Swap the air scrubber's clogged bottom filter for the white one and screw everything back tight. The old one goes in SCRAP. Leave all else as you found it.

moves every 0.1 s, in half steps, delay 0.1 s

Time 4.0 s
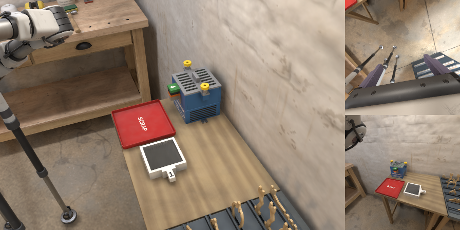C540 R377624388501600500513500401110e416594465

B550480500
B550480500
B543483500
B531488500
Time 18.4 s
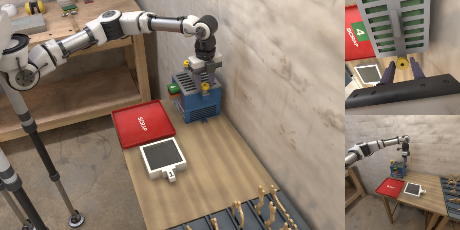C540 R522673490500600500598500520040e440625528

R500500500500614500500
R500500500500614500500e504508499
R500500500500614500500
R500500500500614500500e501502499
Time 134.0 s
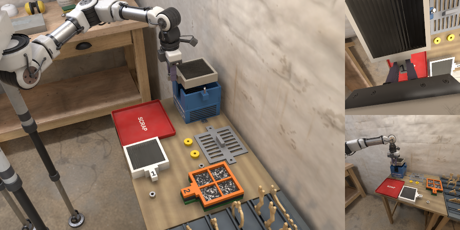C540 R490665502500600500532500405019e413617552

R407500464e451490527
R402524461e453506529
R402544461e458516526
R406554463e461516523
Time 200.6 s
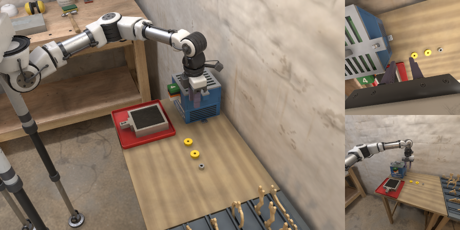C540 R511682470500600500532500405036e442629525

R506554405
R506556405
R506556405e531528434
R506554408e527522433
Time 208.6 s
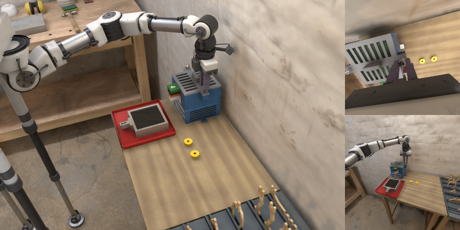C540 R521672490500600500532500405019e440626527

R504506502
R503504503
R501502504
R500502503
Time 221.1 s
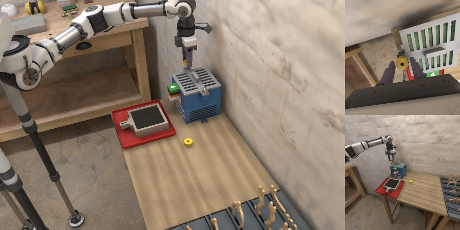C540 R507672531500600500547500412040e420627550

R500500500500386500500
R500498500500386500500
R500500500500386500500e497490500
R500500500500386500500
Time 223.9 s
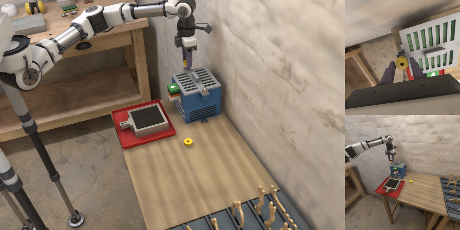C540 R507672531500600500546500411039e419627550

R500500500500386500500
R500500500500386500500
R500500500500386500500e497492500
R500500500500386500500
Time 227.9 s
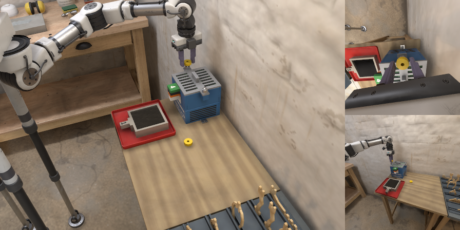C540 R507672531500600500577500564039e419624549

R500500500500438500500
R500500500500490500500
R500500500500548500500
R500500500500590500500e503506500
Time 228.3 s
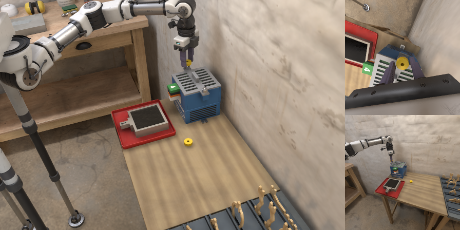C540 R507672531500600500568500573030e419624549

R500502500500610500500
R500502500500614500500e503506500
R500502500500614500500
R499502499499614499490e497504503
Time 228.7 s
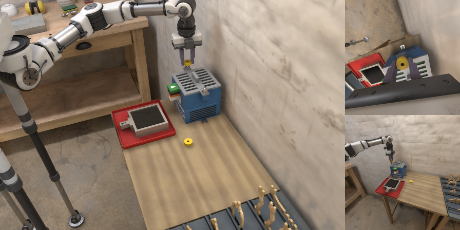C540 R507672532500600500600500500030e419625549

R499502499499614499500
R499502499499614499500
R499502499500614500500e503506500
R499502499500614500500
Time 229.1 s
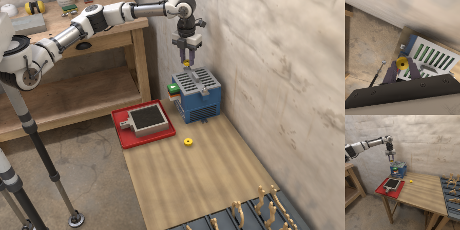C540 R508672531500600500568500426029e420627550

R499502499499614499500
R499502499499606499510e497504503
R499502499500564500500
R499502499500512500500
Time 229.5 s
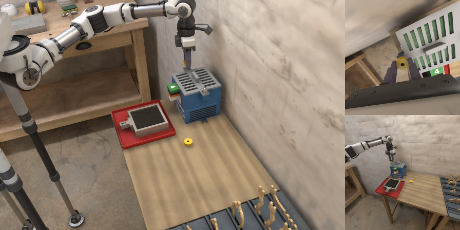C540 R508672531501600500505500400029e419627550

R499502499499454501500
R500500503499410501500
R501500501500388500500e501494499
R500500500500386500500
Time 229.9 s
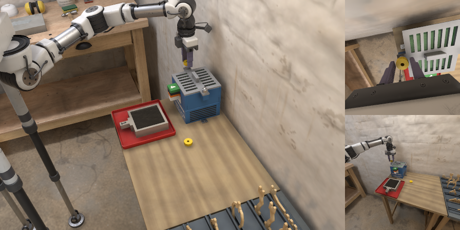C540 R508672531500600500555500417039e420627550

R500498500500386500500e497490500
R500498500500386500500
R500500500500386500500e497490500
R500500500499386501500
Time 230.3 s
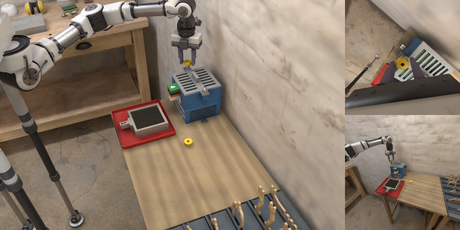C540 R507672531500600500599500485039e419626550

R500500500499386501500e499490499
R500500500500386500500
R500500500500386500500
R500500500500394500483e497490500
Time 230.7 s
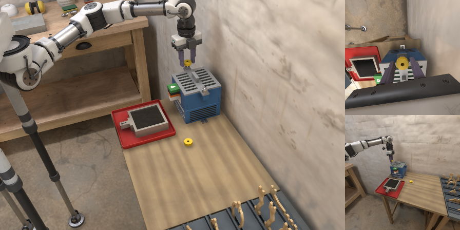C540 R507672531500600500577500563039e419625550

R500500500500436500500
R500498500500488500500
R499500499500548500500
R500500500500592500500
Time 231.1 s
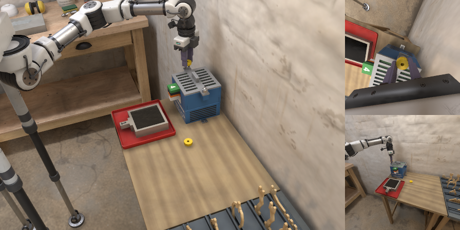C540 R507672531500600500574500567029e419624550

R500500500500610500500e503508500
R500500500500614500500
R500500500500614500490e500504500
R500500500500614500500
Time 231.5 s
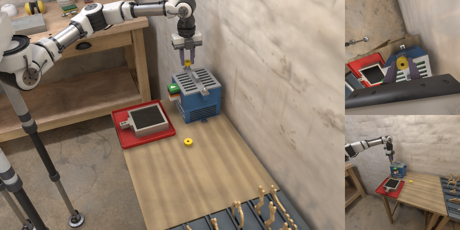C540 R507672531500600500600500501029e419626550

R500500500500614500500e500506500
R500500500499614499500
R500500500499614499500e499504501
R499500499499614499500
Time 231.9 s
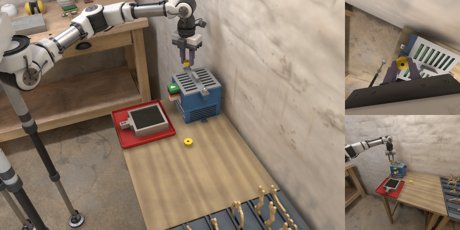C540 R508672531500600500560500420029e420627550

R499500499499614499500
R499500499499608499500e497504503
R500500500499568499500
R500500500499526499500
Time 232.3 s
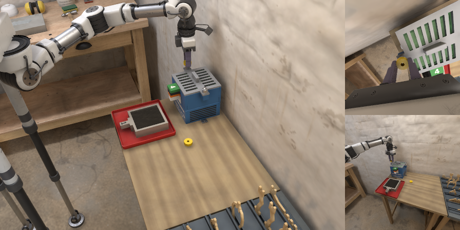C540 R508672531500600500504500400029e420628550

hold
hold
R499500499499496499510
R499500499499484499500
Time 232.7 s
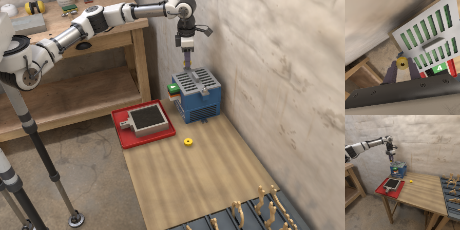C540 R508672531500600500503500400029e420628550

R500500500499448499500
R500500500500410500500e500500500
R500500500499390501500e497494500
R500500500499386501500
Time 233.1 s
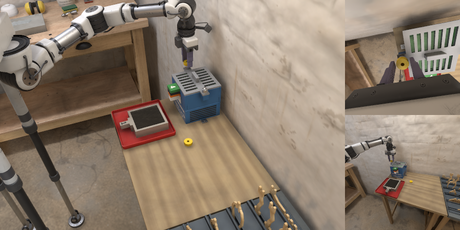C540 R507672531500600500564500423039e420627550

R500502500500386500500e497490500
R500500500500386500500
R500498500500386500500
R500500500500386500500e496494501
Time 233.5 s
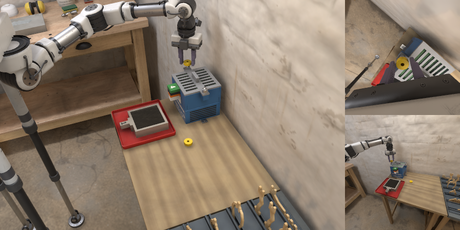C540 R507672531500600500599500485039e419626550

R500500500500386500500
R500500500500386500500e497488500
R500500500500386500500
R500500500500394500483
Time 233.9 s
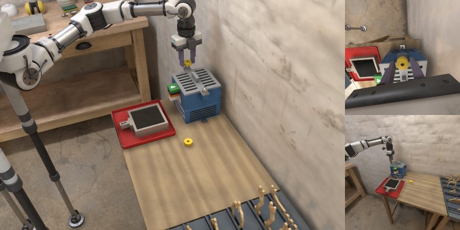C540 R507672531500600500577500563039e419624550

R500500500500436500500
R500500500500488500500e497496500
R501500499500548500500
R501500499500592500500e501502499
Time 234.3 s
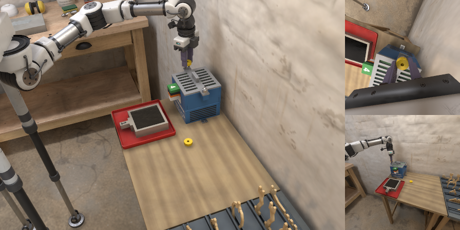C540 R507672532500600500574500567030e419624550

R500500500500610500500
R500500500500614500500
R500500500500614500490e503508500
R499500499499614499500
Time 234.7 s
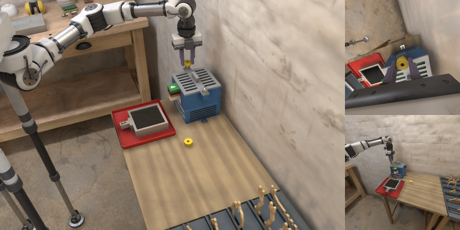C540 R507672532500600500600500501030e419626550

R499500499499614499500e497504503
R499500499500614500500
R499500499500614500500e500504500
R499500499499614499500
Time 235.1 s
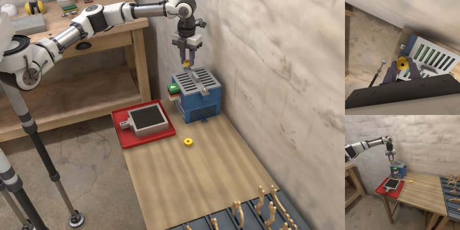C540 R508672532500600500560500420029e420627550

R499500499499614499500e497508503
R499500499499606499510
R499500499499564499500
R499500499499512499500
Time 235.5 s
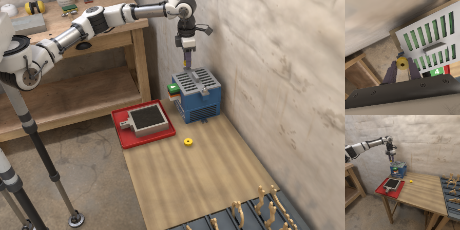C540 R508672531500600500506500400029e420629550

R499500499500454500500e496494501
R499500499500410500500
R499500501500388500500e496492501
R500502503497386500500
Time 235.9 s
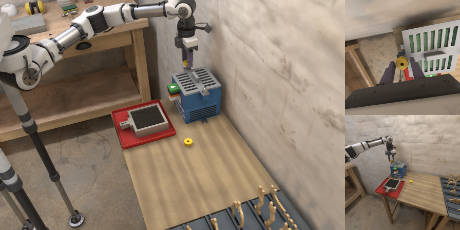C540 R507673531500600500556500417039e419628550

R501500501500386500500e497492500
R501500499500386500500
R500498497500386500500e497492500
R500500500499386501500
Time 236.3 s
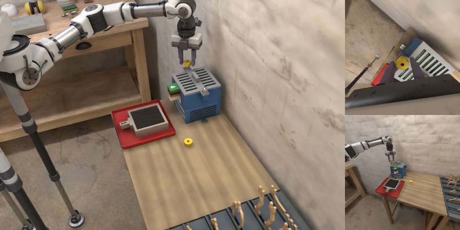C540 R507673531500600500599500485039e419626550

R499500501499386501500e497492500
R500500500500386500500
R500498500500386500500e497488500
R500500500500394500483
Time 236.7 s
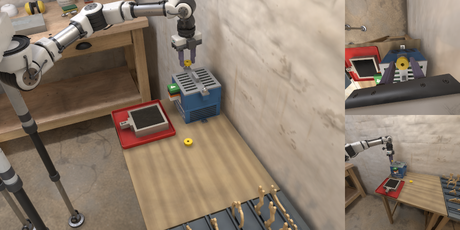C540 R507672531500600499571500571039e419625550

R500500500500436500500
R500500500500490500500
R500500500500548500500e500500500
R500500500500590500500
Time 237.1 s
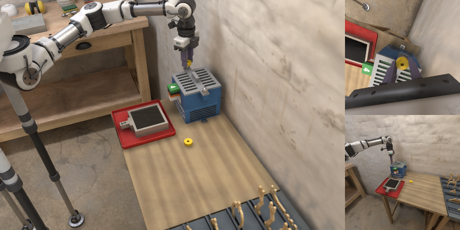C540 R507672531500600500574500567030e419624550

R500500500500610500500e500506500
R500500500500614500500
R500500500500614500490e500506500
R500500500500614500500
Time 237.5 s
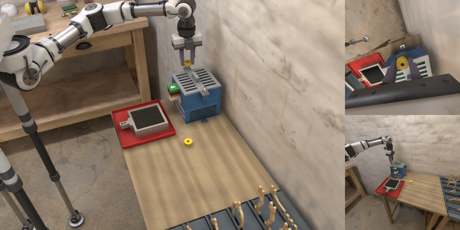C540 R507672531500600500600500501030e419626550

R500500500499614499500e499504501
R500500500499614499500
R499500499500614497500
R499500499500614497500e500506503
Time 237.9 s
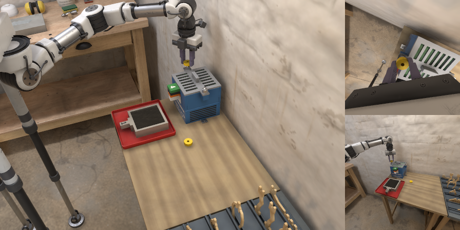C540 R508673531500600500568500426030e420628550

R499500499499614499500
R500500500499606499500e499504501
R500500500499568499500
R500500500499526499500
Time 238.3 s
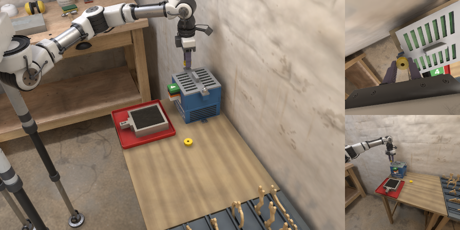C540 R508673531500600500505500400030e420628550

hold
hold
R499500499499496499510
R499500499499486499509
R499500499499448499500
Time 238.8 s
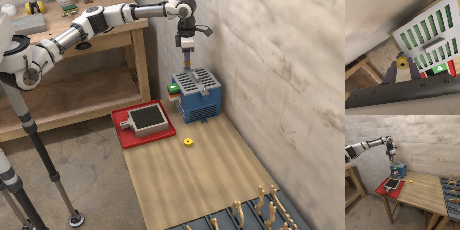C540 R508673531500600500505500400030e420628550

R500500500499410501500e497496500
R500500500499390501500
R500500500500386500500e496494501
R500502500500386500500
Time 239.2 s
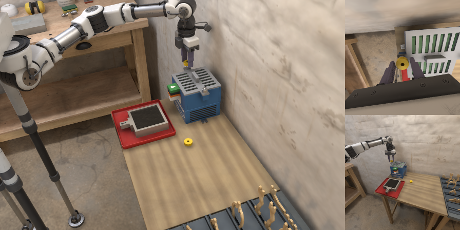C540 R507673531500600500564500423039e420627550

R500500500500386500500e497490500
R500500500500386500500
R500498500500386500500e497490500
R500500500500386500500
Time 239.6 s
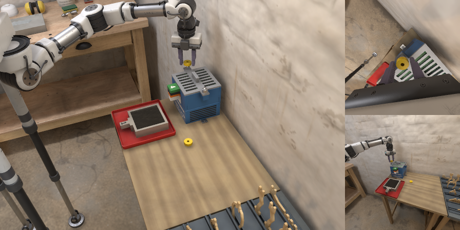C540 R507673531500600500600500495039e419626550

R500500500500386500500e497490500
R500500500500386500500
R500498500500394500483
R500500500500436500500e497494500
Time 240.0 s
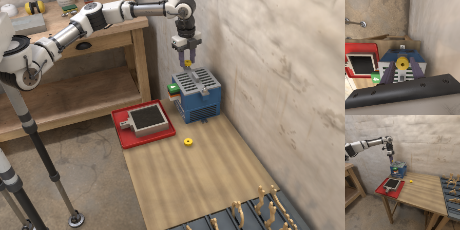C540 R507673531500600500571500571039e419625550

R500500500500488500500
R500500500500548500500
R500500500500590500500e503506500
R501502499500610500500
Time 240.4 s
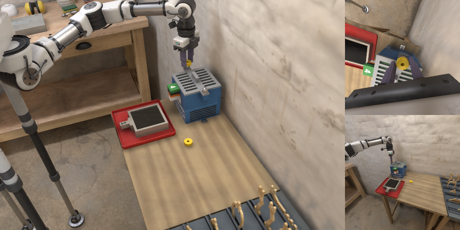C540 R507673532500600500581500559030e419625550

R501502499500614500500e503510500
R500502497499614499500
R499502499500614500490e499504501
R499502499500614500500
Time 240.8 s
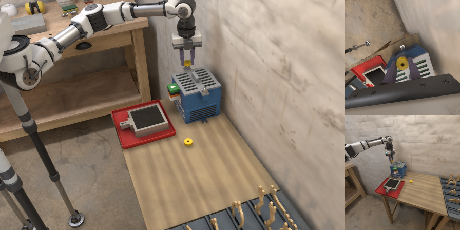C540 R508673532500600500600500490029e419626550

R499502499500614500500
R499502499500614500500e499506501
R499502499500616500500
R499502499500614500500e499504501
